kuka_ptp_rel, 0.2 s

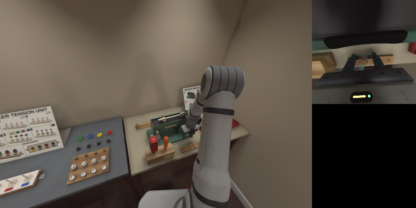R joints 13 32 121 0 27 -29, 494 -103 75, 0 0 -100, 28 -96 0, 49. Torso joints 482. Base. Camera 10 146 767, 79 -3 -62, -4 -100 0

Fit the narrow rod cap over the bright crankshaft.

PTP_REL {A1 -0.36, A2 -5.89, A3 -1.93, A4 0.04, A5 7.87, A6 0.31}
GRIP(36.9)
